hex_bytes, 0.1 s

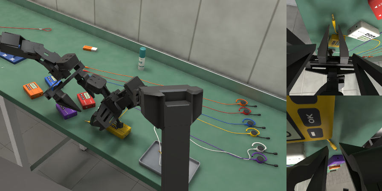R -105 642 671, -61 75 23, -34 1 -94, 20. L -131 577 684, 71 64 -29, 50 -18 85, 64. Camera 659, 5 62 78, 100 -8 0

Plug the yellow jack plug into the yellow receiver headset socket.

800800800800800800B26800800800800800800095
